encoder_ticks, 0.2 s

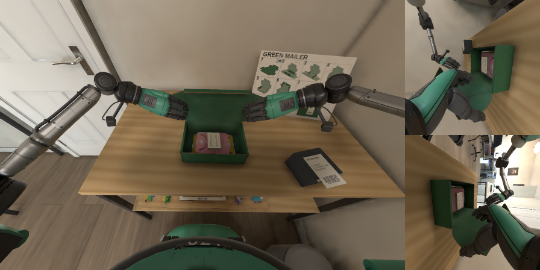R joints 91 72 -96 101 139 -47 -131, 517 -203 168, 63 34 -70, -47 88 0, 86, tips 15 -4 124, 21 98 126, 4 97 125, -13 98 122, -28 96 107. L joints 44 49 -37 102 100 -64 -106, 524 119 168, 61 -35 -71, 50 87 0, 86, tips 15 4 124, 21 -97 126, 4 -97 125, -13 -98 122, -27 -96 106. Torso joints 270. Base. Head 1 45. Camera 123 1 519, 63 1 -77, 1 -100 0
3079,2865,953,3196,3634,1511,557,86,15,-4,124,21,98,126,4,97,125,-13,98,122,-28,96,107,2554,2608,1633,3212,3182,1321,845,86,15,4,124,21,-97,126,4,-97,125,-13,-98,122,-27,-96,106,270,0,0,2048,2056,2562

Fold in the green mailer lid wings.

3065,2818,967,3131,3649,1484,529,75,15,1,124,21,93,126,4,92,125,-13,91,122,-28,92,108,2583,2567,1621,3149,3178,1300,811,74,15,-2,124,21,-88,126,4,-92,125,-13,-91,122,-27,-91,109,271,0,0,2048,2054,2562
